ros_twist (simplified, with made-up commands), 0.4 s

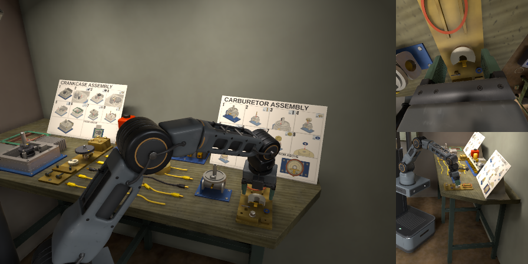R 619 3 52, 21 16 -96, 63 -78 1, 72. Base. Camera 92 -457 514, 50 78 -37, 85 -53 2

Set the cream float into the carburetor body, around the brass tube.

twist: {linear: {x: 0.005, y: 0.005, z: -0.056}, angular: {x: 0.00, y: 0.00, z: 0.00}}
gripper: {position: 0.066}
cmd_vel: {linear: {x: 0.000, y: 0.000}, angular: {z: 0.000}}
